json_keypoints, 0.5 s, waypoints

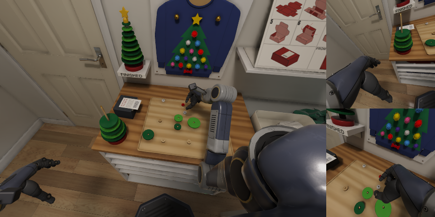R 484 -319 140, 16 36 -92, 90 -43 0, 19, tips 15 23 124, 15 70 126, 6 44 74, -10 40 66, -21 39 60. L 332 271 167, 0 -26 -97, -100 0 0, 96, tips 15 12 123, 21 -106 124, 4 -106 125, -13 -107 122, -28 -104 102. Base. Head -22 50. Camera 103 -28 655, 60 -24 -77, -37 -93 0
{"right": {"points": [464.5, -361.8, 250.1, 466.6, -310.8, 139.8, 501.9, -327.6, 139.6], "thumb": [14.8, 22.8, 124.0], "index": [15.1, 70.5, 125.5], "middle": [6.4, 43.5, 73.9], "ring": [-9.6, 40.0, 65.6], "little": [-21.4, 39.0, 59.6]}, "left": {"points": [332.1, 302.1, 283.0, 273.8, 271.4, 167.1, 389.8, 271.0, 166.9], "thumb": [15.1, 12.0, 123.1], "index": [21.1, -105.7, 124.2], "middle": [4.0, -106.2, 125.3], "ring": [-12.5, -106.9, 121.5], "little": [-28.1, -104.4, 102.2]}, "base": [0.0, 0.0, 0.000], "head": [-0.384, 0.872]}

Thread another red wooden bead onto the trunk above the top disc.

{"right": {"points": [423.7, -540.9, 209.3, 442.1, -493.0, 99.1, 470.1, -519.9, 98.9], "thumb": [14.7, 22.8, 124.0], "index": [14.4, 70.6, 125.4], "middle": [6.3, 43.5, 74.0], "little": [-21.2, 39.4, 59.3]}, "left": {"points": [332.1, 301.9, 283.0, 273.8, 271.1, 167.1, 389.8, 270.8, 167.0]}}
